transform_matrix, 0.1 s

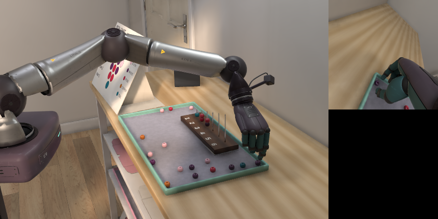R 704 73 44, 0 0 -100, 36 -93 0, 12, tips 15 28 125, 15 66 126, 6 43 74, -10 40 66, -21 39 60. Camera 521 -921 598, -6 92 -39, 100 4 -5
matrix: 0.931 0.364 0.001 0.704 0.364 -0.931 0.003 0.073 0.002 -0.002 -1.000 0.044; gripper: 0.012; thumb: 0.015 0.028 0.125; index: 0.015 0.066 0.126; middle: 0.006 0.043 0.074; ring: -0.010 0.040 0.066; little: -0.021 0.039 0.060

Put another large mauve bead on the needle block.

matrix: 0.931 0.364 0.002 0.704 0.364 -0.931 0.003 0.073 0.003 -0.002 -1.000 0.037; middle: 0.006 0.044 0.074; little: -0.021 0.039 0.059
